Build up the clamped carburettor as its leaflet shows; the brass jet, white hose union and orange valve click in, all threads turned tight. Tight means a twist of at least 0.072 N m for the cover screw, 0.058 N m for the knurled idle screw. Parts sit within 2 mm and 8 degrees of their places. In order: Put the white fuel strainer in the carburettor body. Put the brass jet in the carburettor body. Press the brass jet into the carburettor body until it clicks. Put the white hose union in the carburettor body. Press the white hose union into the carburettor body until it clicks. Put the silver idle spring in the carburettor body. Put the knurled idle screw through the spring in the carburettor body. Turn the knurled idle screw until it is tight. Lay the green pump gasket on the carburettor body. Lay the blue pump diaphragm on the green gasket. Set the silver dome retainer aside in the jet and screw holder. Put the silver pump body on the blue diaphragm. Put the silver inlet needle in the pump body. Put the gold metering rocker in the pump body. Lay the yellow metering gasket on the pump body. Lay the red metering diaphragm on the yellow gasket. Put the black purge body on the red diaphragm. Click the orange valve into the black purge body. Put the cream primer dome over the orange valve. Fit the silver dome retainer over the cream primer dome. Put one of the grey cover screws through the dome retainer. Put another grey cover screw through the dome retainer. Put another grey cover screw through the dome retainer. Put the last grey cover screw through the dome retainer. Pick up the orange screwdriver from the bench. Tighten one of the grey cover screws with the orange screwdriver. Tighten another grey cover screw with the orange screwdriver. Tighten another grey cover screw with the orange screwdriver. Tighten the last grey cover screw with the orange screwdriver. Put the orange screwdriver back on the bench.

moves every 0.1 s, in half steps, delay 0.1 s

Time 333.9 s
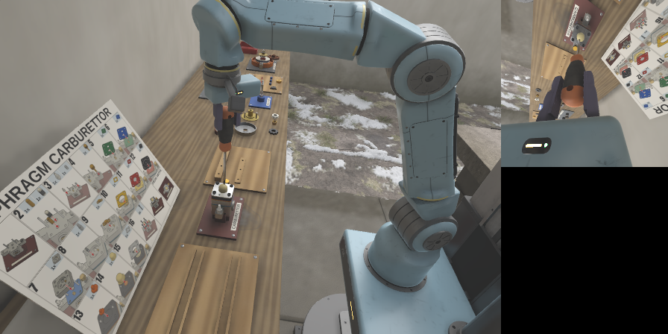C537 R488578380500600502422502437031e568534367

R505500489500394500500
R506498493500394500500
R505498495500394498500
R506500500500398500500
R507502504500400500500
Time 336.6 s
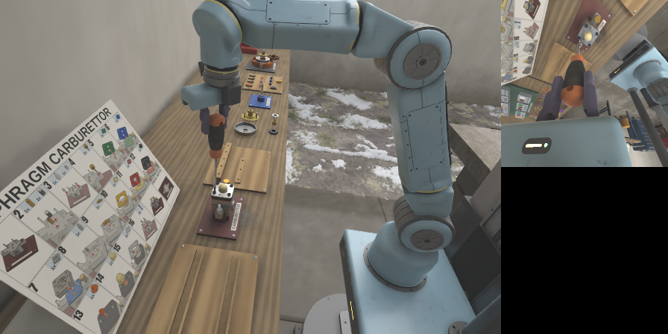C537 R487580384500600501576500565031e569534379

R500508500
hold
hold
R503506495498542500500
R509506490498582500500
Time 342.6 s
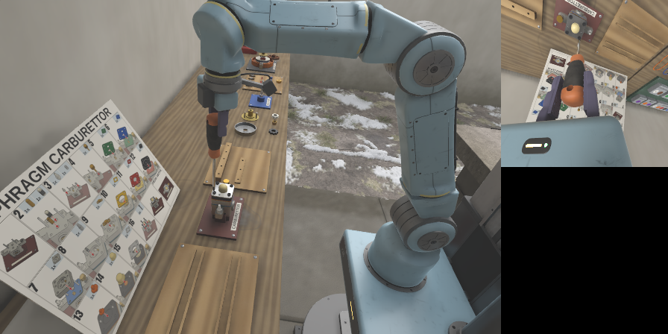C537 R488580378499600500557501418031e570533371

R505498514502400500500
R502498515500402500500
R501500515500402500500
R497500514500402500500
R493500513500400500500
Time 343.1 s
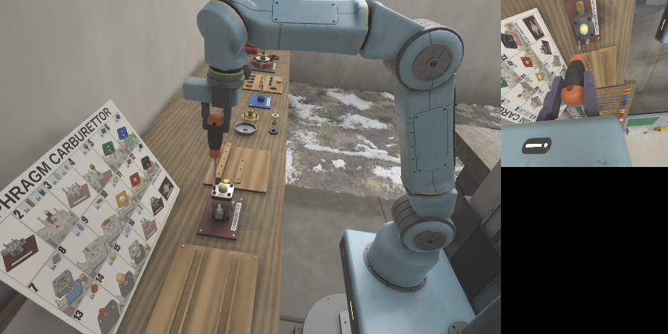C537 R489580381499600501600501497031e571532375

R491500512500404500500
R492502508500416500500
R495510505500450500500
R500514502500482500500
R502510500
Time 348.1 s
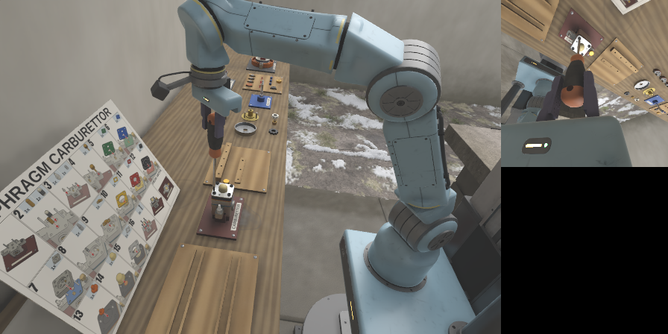C537 R481580381500600501424499565031e559539359

R500500484500388500500
R502500482500388498500
R508498485500388498500
R509500488500388500500
R513500489502388500500
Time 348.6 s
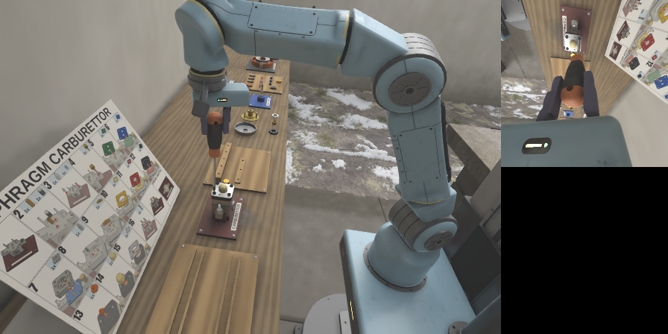C537 R482580377500600501406500465031e562537364

R515500491502390500500
R516498494500390500500
R515500499500392500500
R514500501500392500500
R516500504502396500500
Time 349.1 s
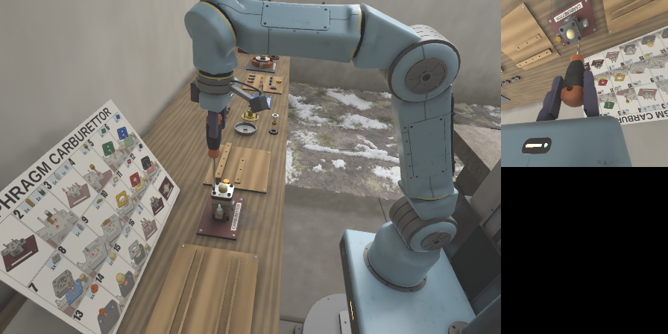C537 R485580376499600501481501402031e567534368

R515500506502396500500
R513498507500398500500
R510500511500398500500
R507500514500402500500
R505498514502402500500
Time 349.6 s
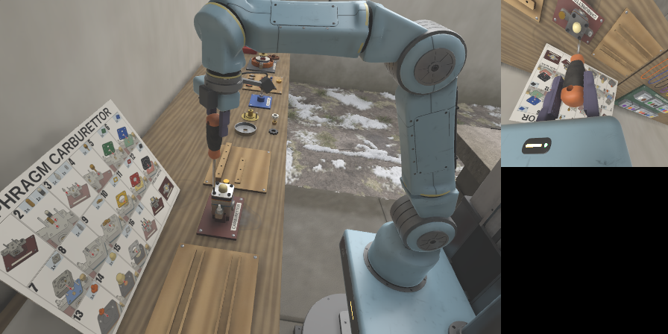C537 R489580378499600500570501429031e571532372

R503498513502400500500
R501498515500400500500
R496500516500402500500
R495500513500402500500
R493500511500402500500
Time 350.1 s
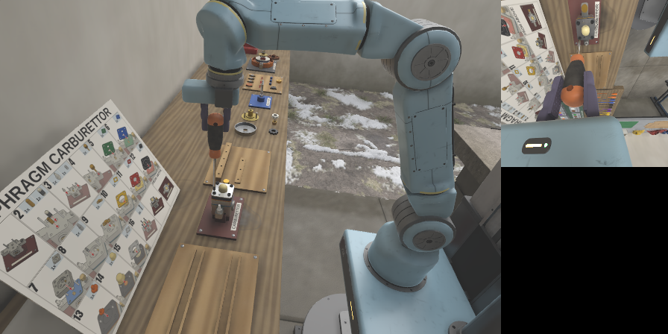C537 R489580382499600501599501514031e571533376

R491502510500410500500
R492510506500446500500
R498514501
R502510500500498500500
hold
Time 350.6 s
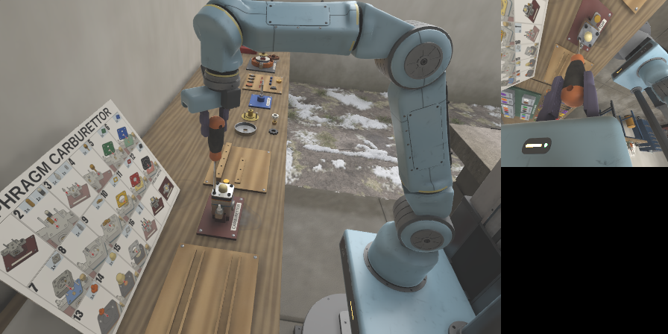C537 R487582384499600501579500561031e569533379

hold
R500504498500506498500
R503504495500542498500
R507504489498580500500
R507504487498598500500
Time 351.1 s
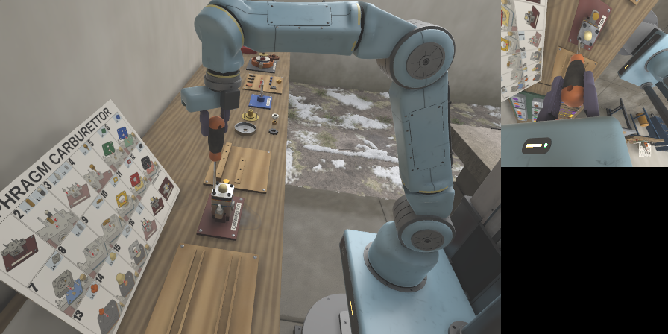C537 R488582383499600501590500543031e570533378

R506504485500600500500
R504504484498600500500
R500504484498602500500e501498478
R498504485498600500500
R494504484500602500500
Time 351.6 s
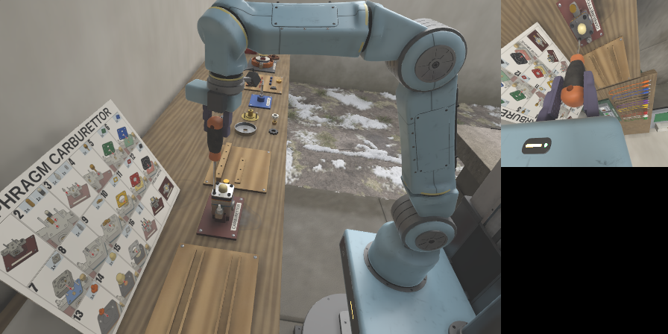C537 R489582380499600501589501454031e571532374

R493504486498602500500
R490504489498602500500
R488504489498602500500
R486504490498606500500
R485504494498604500500
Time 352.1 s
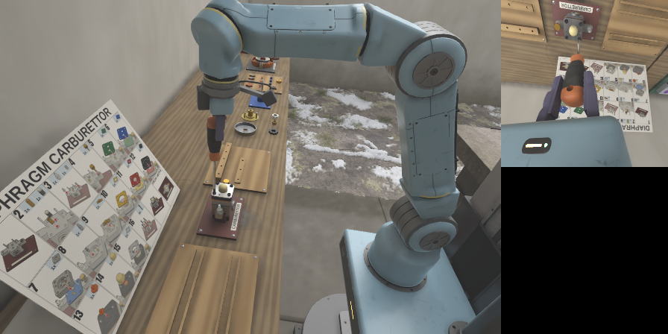C537 R487582376499600501515501401031e569533370

R484504498498606500500
R484504500498610500500
R483504502500610500500
R484504506500612500500
R485504511498614501500
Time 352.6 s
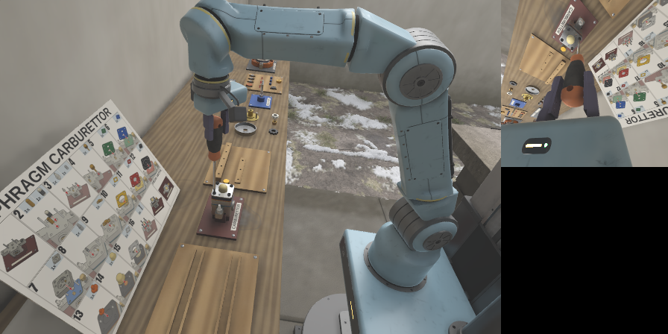C537 R483582376500600502426501433031e565535366

R488504514498616501500
R492504515500618502500
R494504515500618500500e487510478
R498504518500616500500e487510476
R500504516500618500500
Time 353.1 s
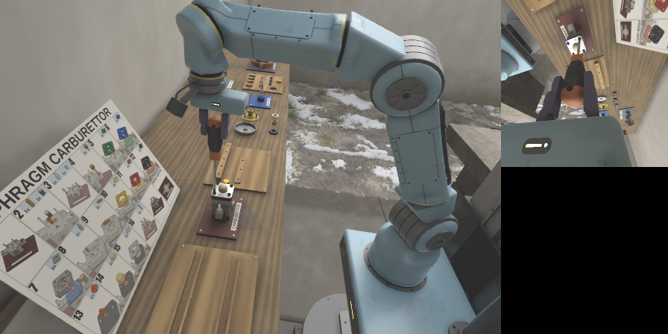C537 R481582380500600501406500533031e561538362

R506504516500616502500
R509504515500618502500
R512504511500616500500
R513504507500618500500
R516504504500616500500
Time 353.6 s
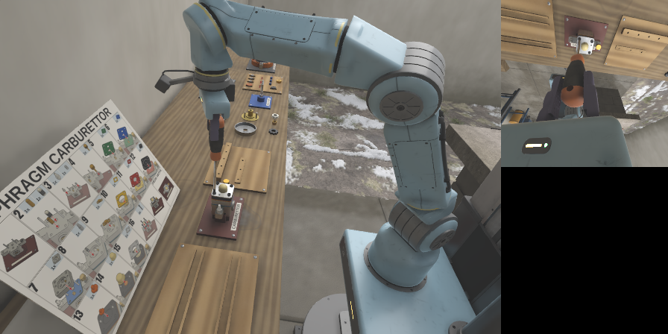C537 R483582384500600501484499599031e559539356

R516504502500616500500
R515504498498618500500
R514502493500610500500
R508494494500570500500e492514465
R500488498500512500500e493508488
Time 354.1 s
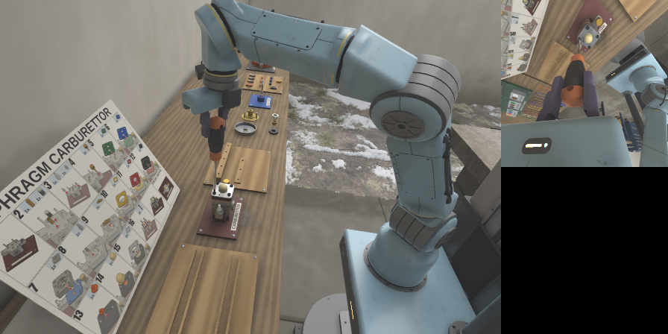C537 R487582384500600501575500566031e560541347

R493488502500452500500e500496516
R488494505500406500500
R483498502500388500500
R482500500500384500500
R485498494500388500500
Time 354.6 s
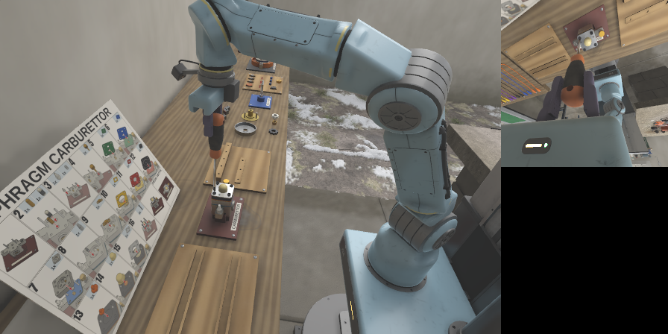C537 R484580384500600501519499598031e559540352

R485498492500386500500
R488498489500386502500
R491500487500386500500
R493500486502388500500
R494500484500386500500
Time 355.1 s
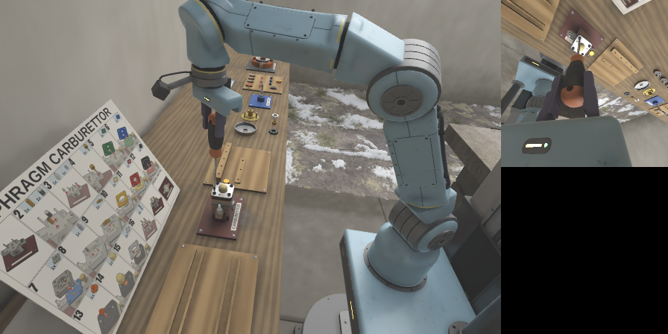C537 R481580382500600501424499565031e560539359

R500500484500388500500
R504500484502386500500
R508500483502386500500
R510500486500386498500
R511500488500388498500
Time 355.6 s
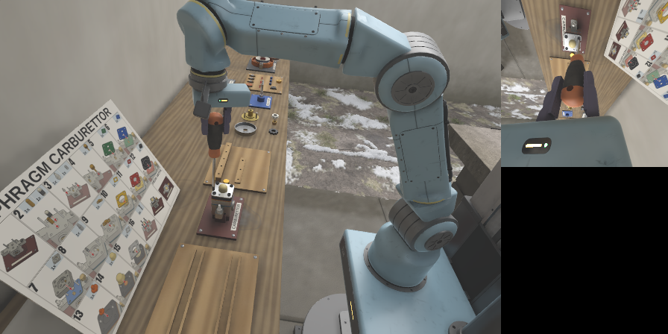C537 R482580377499600501406499465031e562537364

R513500491500390500500
R516498496502390500500
R517500498502392500500
R516500500500392500500
R516500504500396500500
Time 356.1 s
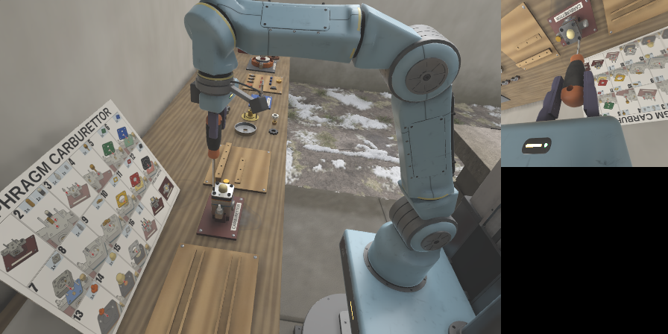C537 R485580376499600501481501402031e567534368

R513500507502394500500
R512498509502398500500
R510498511500400500500
R507500512500402500500
R505500514500400500500
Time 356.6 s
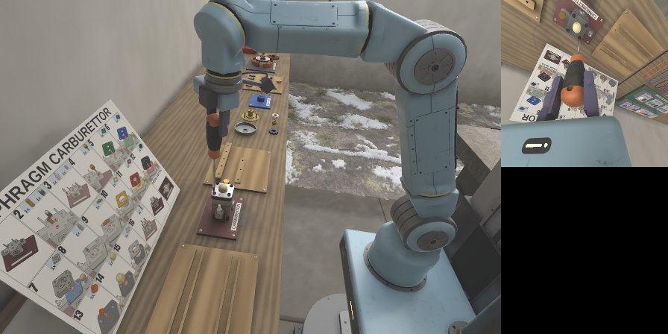C537 R489580378499600501570501429031e570532372

R502498515500402500500
R501500515500402500500
R499500514502400500500
R495500513502400500500
R491498512500402500500
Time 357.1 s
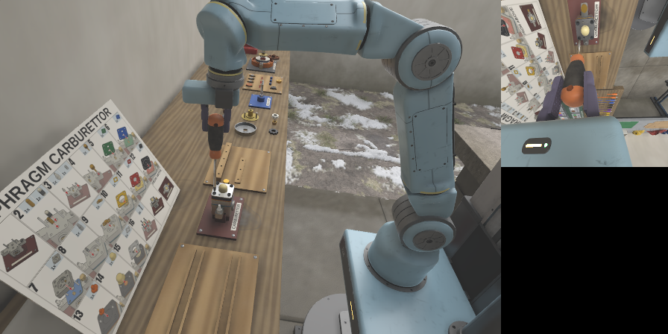C537 R489580382499600501599500514031e571532376

R491502510500410500500
R495510505500446500500
R498514501500484500500
R500510500
hold
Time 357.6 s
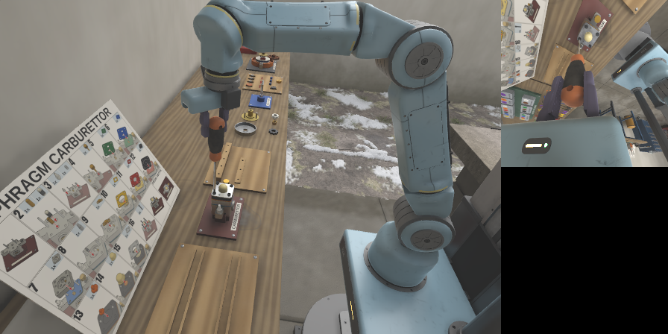C537 R487582384499600501579500561031e569533379

hold
R500504498499506498500
R503504495499540498500
R509504490498578500500
R509504488500596500500
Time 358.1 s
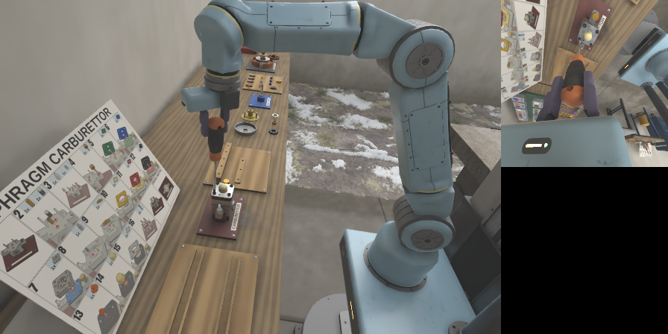C537 R488582383499600501590500544031e570533378

R506504485498602500500
R502504484498600500500e501498478
R500504484498602500500
R498504483498602500500
R495504486498600500500
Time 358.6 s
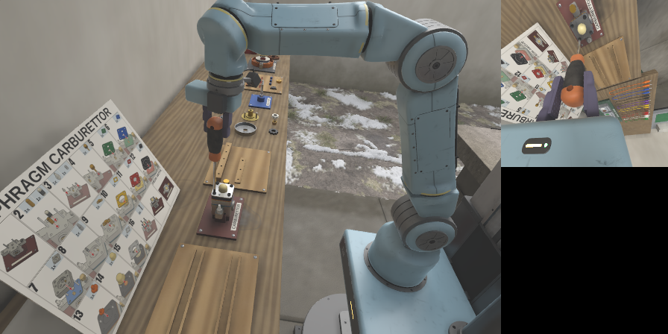C537 R489582379499600501589501454031e571532373

R493504486498600500500
R489504487498602500500
R486504488498606500500
R486504490498606500500
R485504494498606500500
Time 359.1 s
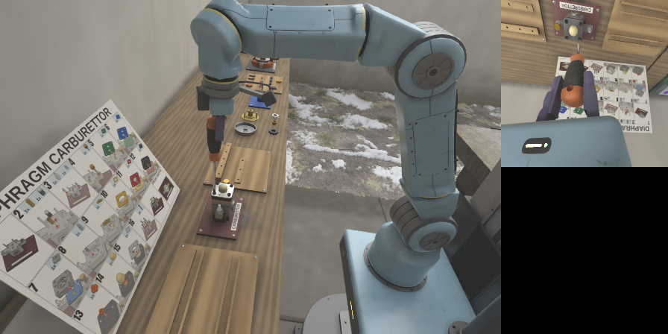C537 R487582376499600501515501401031e569533370

R484504498498606501500
R484504500498606500500
R483504504500610500500
R484504506500612500500
R487504511500614502500
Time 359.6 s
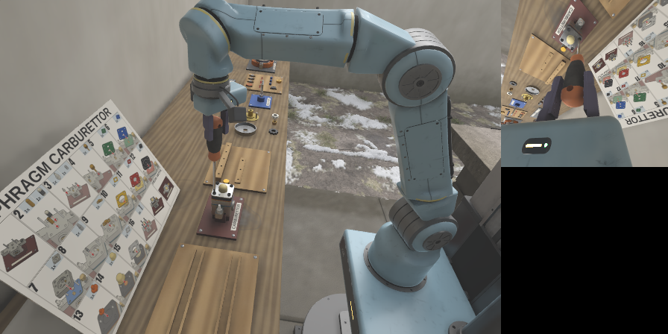C537 R483582376500600502425501434031e565535366

R488504514498614501500
R490504516498616501500
R494504515500614500500e487510478
R498504516500614500500e490508475
R502504515500616500500
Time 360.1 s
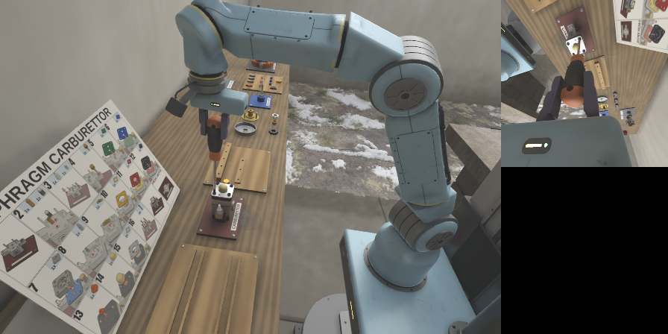C537 R481582380500600501405500533031e560538362

R504504516500616502500
R507504512500616500500
R512504511500616500500
R512504509500616500500
R515504506500616500500
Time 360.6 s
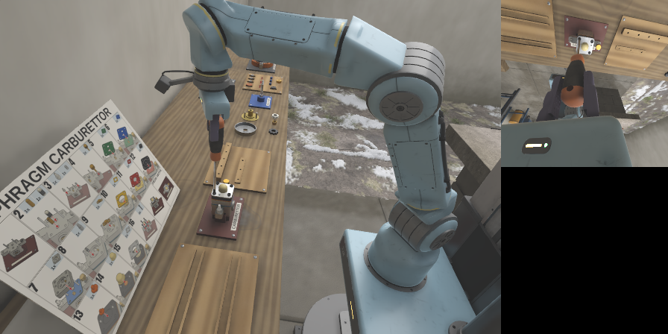C537 R483582384500600501483499599031e559539356

R516504502500618500500
R516504496500618500500
R514502493500610500500
R508496494500570500500e494514468
R502488499500520500500e493510486
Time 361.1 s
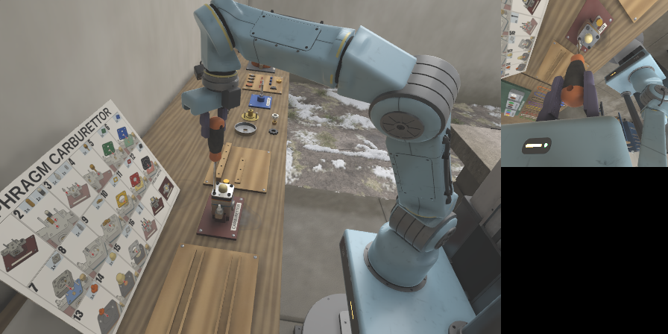C537 R487582384500600501575500566031e559541347

R498486501500484500500e497500503
R498490501500468502500
R494500500500462502500
R493500502500460500500
R495498503500460500500
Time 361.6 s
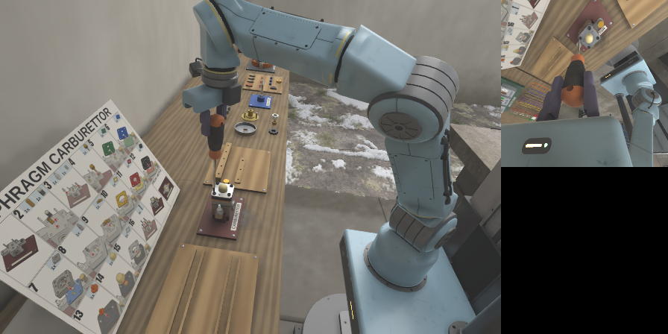C537 R486580384500600501560500580031e559541347

R494500500500456500500
R490500500500430500500
R486500499500402500500
R484498496500388500500
R485500492500386500500
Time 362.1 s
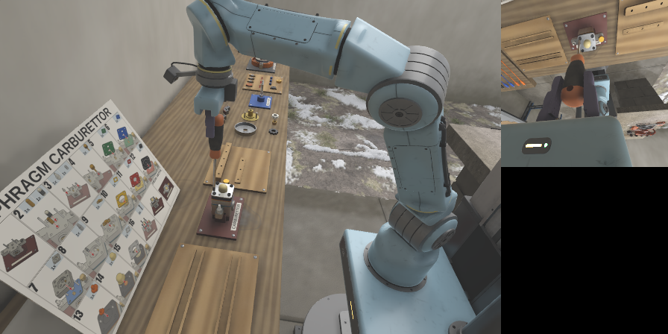C537 R483580384500600501498499600031e559540353

R488500491500388500500
R491498487502386500500
R494500484502386500500
R496500483500386500500
R500500484500386500500
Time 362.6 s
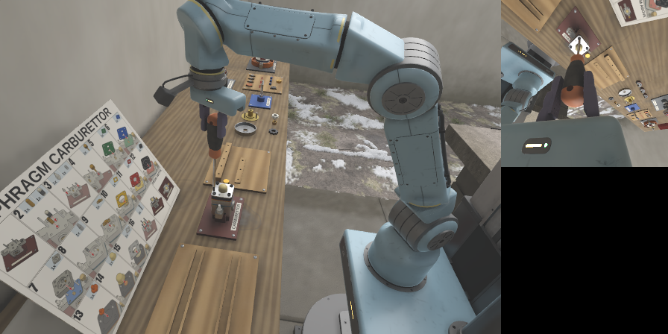C537 R481580381500600501411499546031e560538360

R504500484500386500500
R508500485502386499500
R509498488502386499500
R509504490500410500500
R505512495500452500500
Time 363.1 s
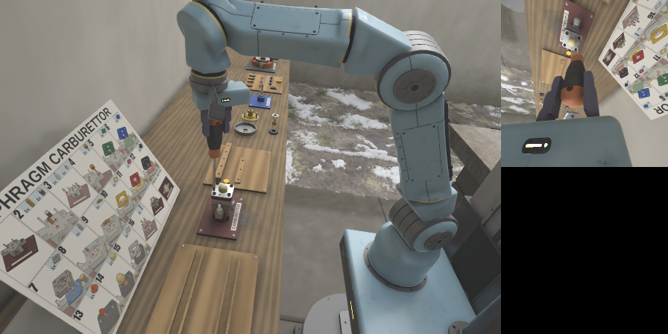C537 R482580377500600501416500446031e563536364

R502514499
hold
hold
R496504501500520500500
R495502503500542500500
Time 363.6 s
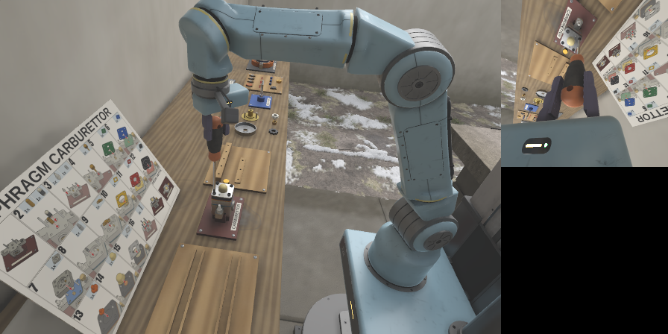C537 R483582376500600501422501437031e564536365

R493502504500550500500
R495502505500550502500
R497502505500540502500
R497502503500526500500
R500500500500494500500
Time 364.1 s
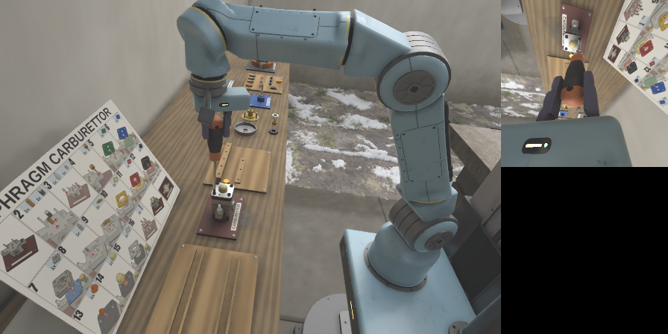C537 R482582377500600502404500471031e563536364

hold
hold
hold
hold
R498500501500512500500
R498502501500522500500
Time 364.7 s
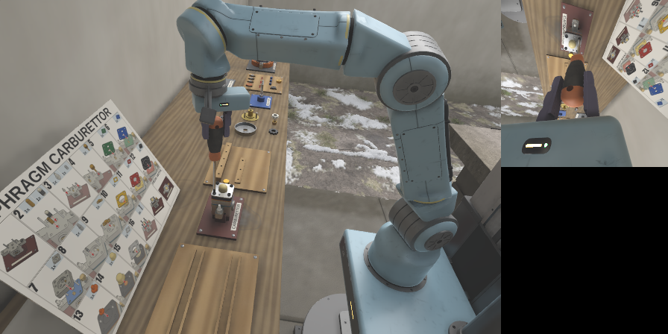C537 R482582377500600502406500466031e563536364

R498502501500516500500
hold
hold
R500492498500494500500
R500482498500484500500
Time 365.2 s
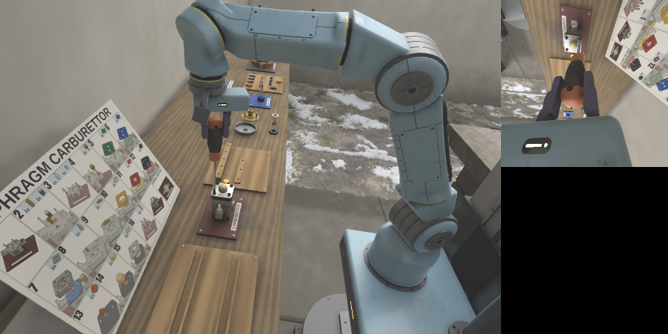C537 R481582378500600502403500476031e562537363

R502482500500482500500
R503490503500478500500
R505496503500446500500
R512496501500412500500
R514494501500398500500
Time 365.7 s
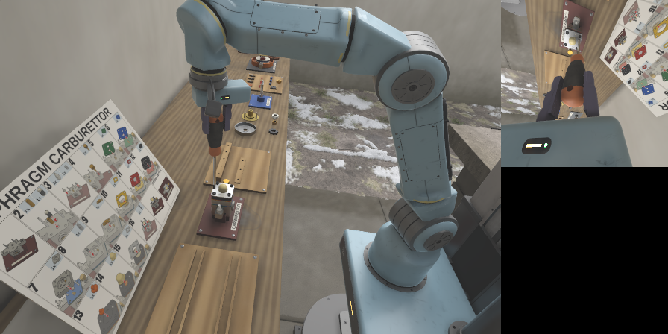C537 R482579378500600502413501451031e563536365

R516494502500396500500
R515496506500396498500
R518496511502394499500
R517498515502396500500
R515498514500398500500
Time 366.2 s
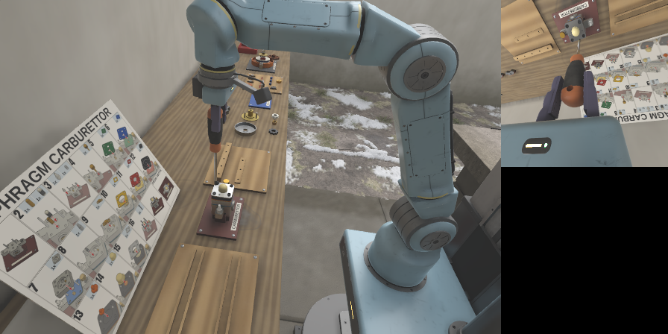C537 R486578379500600502491502400031e567534370

R512498517500402500500
R510498519500404500500
R509500521500404500500
R507500520500402500500
R505500522502406500500
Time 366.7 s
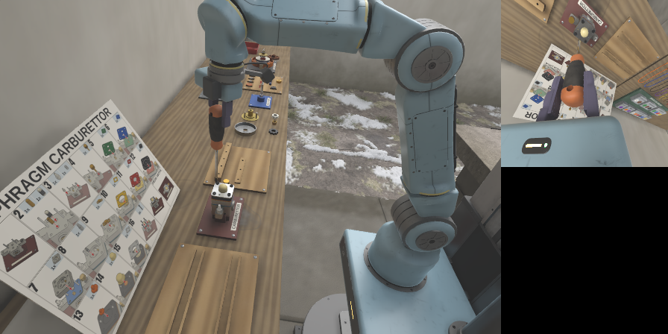C537 R489578384500600501575501434031e571532374

R501500521502404500500
R497502520500404500500
R495502519500404500500
R496502517500410500500
R495500511500440500500
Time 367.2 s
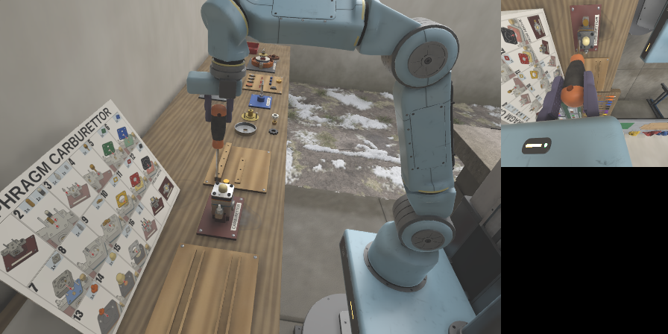C537 R490578390499600501599501517031e571532379

R497500505500468498500
R499502504500480498500
R498502501500482500500
R498500501500482500500
R498498501500482500500
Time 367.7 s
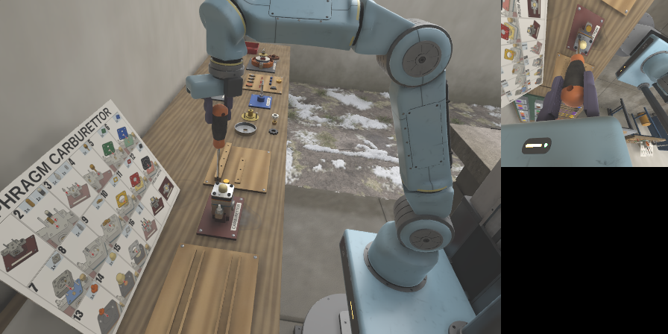C537 R489579391500600501586500551031e570533381

R499500504500482500500
R499500504500482500500
R497500503500484500500
R498500501500484500500
R498502501500482500500e500504525
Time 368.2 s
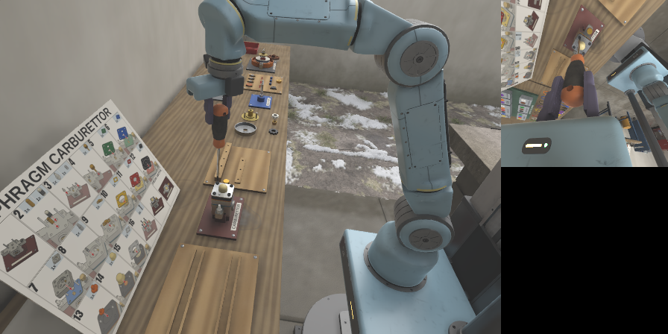C537 R488579392500600501576499565031e569533382

R500500502500484500500e502504535
hold
hold
hold
hold
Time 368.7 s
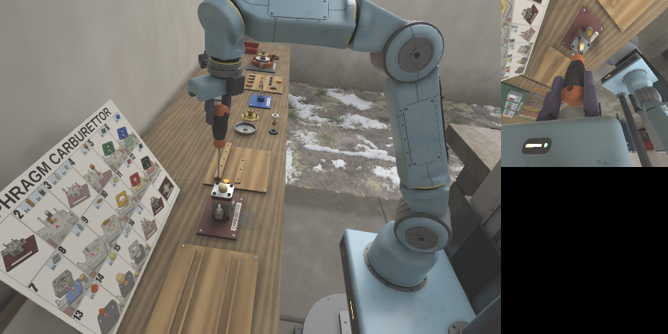C537 R488579392500600501570499572031e570534386

R500504500
R500510500
R500514500
R500512500
R500508500
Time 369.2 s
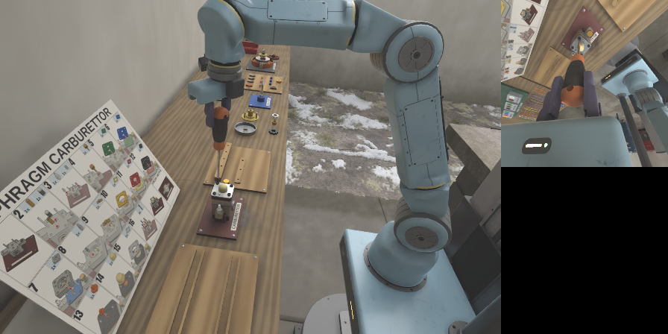C537 R488581393500600501570499572031e570534386

hold
hold
R503506495498540500500
R506506491498582500500
R507506487498598500500
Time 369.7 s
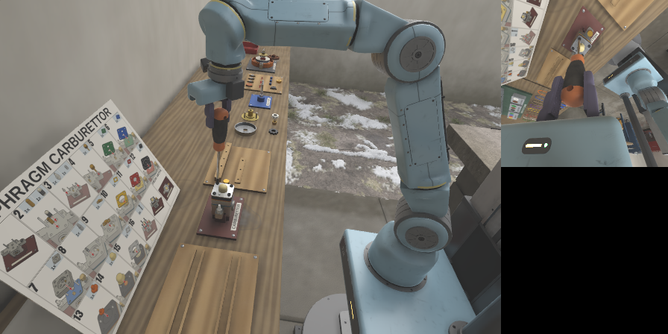C537 R488581392499600501578500563031e570534386

R505506487498600500500
R503506486498600500500
R499506485498600500500
R498506485498600500500
R495506486500602502500
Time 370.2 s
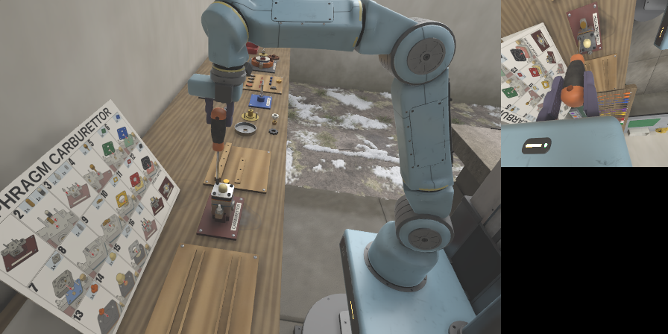C537 R490581389500600501597500476031e572532381

R493506488500602502500
R488506489500602502500
R486506490500602500500
R485506492500604500500
R484506496500606502500
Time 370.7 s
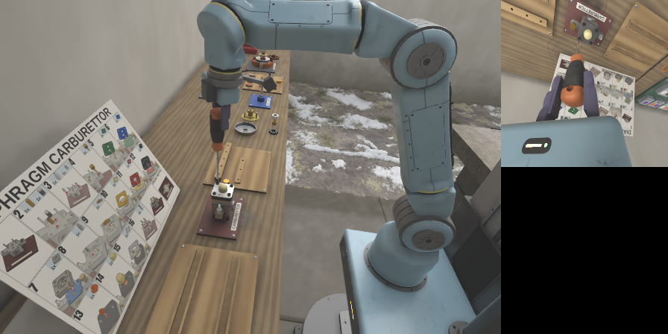C537 R488581386500600501539501408031e570533378

R485506501500606502500
R485506502500606500500
R484504504500608500500
R486504507500610500500
R487504509500610500500
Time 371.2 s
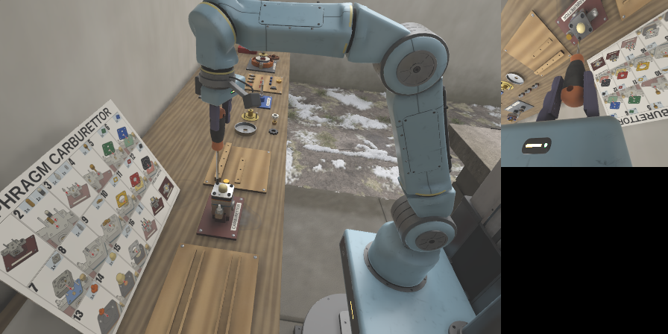C537 R485581386500600500443500418031e566535374

R489504512500610500500
R491504512500612500500
R495504513500610500500
R496504516500610500500
R501504515500608500500
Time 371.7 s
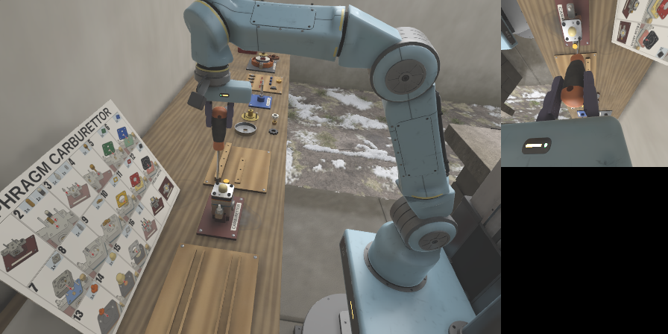C537 R482581388500600501400500506031e562536371

R503504513500608500500
R505504514500608500500
R507504512498610500500
R510504509500610500500
R513504505500610500500
